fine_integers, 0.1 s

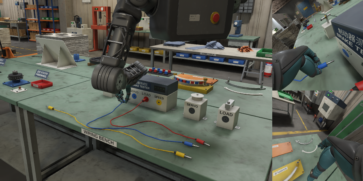R 363 -460 431, 8 3 -100, -42 -91 -6, 96, tips 15 -12 123, 21 106 124, 4 106 125, -13 107 122. L 297 172 57, 3 -5 -100, -84 -55 0, 8, tips 15 -34 124, 23 -58 126, 7 -56 125, -10 -42 56. Base. Camera -854 689 536, 84 -43 -32, -45 -89 1
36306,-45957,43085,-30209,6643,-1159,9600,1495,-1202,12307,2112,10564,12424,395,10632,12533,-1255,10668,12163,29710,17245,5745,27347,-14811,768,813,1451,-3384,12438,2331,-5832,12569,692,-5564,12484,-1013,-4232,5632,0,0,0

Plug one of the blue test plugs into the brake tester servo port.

36307,-45948,43082,-30205,6642,-1160,9600,1492,-1200,12307,2112,10562,12425,393,10631,12533,-1256,10666,12164,29898,17130,5759,27347,-14809,798,0,1685,-5564,11650,2111,-4560,12083,536,-4668,12011,-1010,-4194,5703,3,-5,-1
